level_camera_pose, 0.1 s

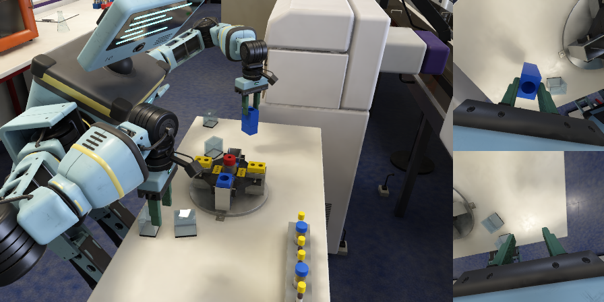R -133 531 627, 0 100 1, -19 0 -98, 55. L 92 560 1206, 0 100 0, -81 0 -59, 36. Base. Camera 727, 1 52 86, 100 -1 0
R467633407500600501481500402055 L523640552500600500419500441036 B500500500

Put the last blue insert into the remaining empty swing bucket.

L520637543500600500410500455026
